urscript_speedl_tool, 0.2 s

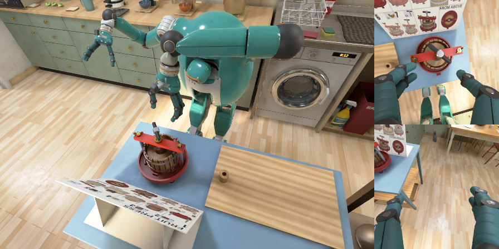R -480 517 948, -26 65 -72, -96 -16 21, 126, tips 0 -75 146, 12 74 147, -12 74 147. L -104 487 521, -22 96 -16, -82 -10 56, 79, tips 0 49 146, 12 -48 147, -12 -48 147. Base. Camera 1581, -3 73 68, 100 5 0

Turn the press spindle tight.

speedl(in_tool([0.000, 0.000, 0.000, 0.00, 0.00, 0.00]), a=5) # right
rq_move(0) # right
set_thumb([0.000, 0.000, 0.000]) # right
set_index([0.000, 0.000, 0.000]) # right
set_middle([0.000, 0.000, 0.000]) # right
speedl(in_tool([-0.056, -0.019, -0.069, -0.18, 0.47, 0.00]), a=5) # left
rq_move(94) # left
set_thumb([0.000, 0.000, 0.000]) # left
set_index([0.000, 0.000, 0.000]) # left
set_middle([0.000, 0.000, 0.000]) # left
set_base([0.000, 0.000, 0.00])
